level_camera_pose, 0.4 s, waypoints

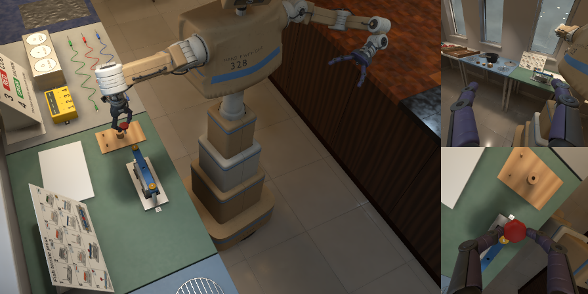R -383 1311 1159, 1 100 2, 51 -2 86, 35, tips 0 -25 146, 0 26 146. L 545 1079 1263, -69 14 -71, -73 -19 66, 126, tips 0 75 146, 0 -74 147. Base. Camera 1528, 2 78 62, 100 -3 0
R404828540501600502551498586035t500500500i500500500 L636770566431514429427481566126t500500500i500500500 B500500500

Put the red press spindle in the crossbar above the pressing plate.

R411826529500600502486498599020t500517495i500475492
